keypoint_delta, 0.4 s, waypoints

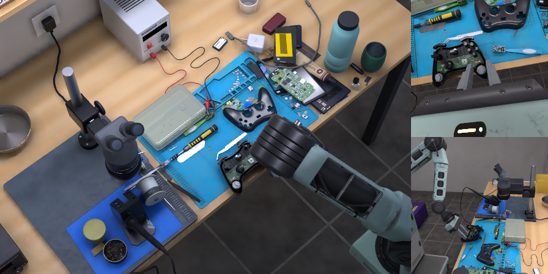R 165 1667 848, -39 80 46, 75 -1 66, 29. Camera 1716, 0 88 48, 100 0 0

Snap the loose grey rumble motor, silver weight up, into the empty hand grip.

R500497500523502518480502480
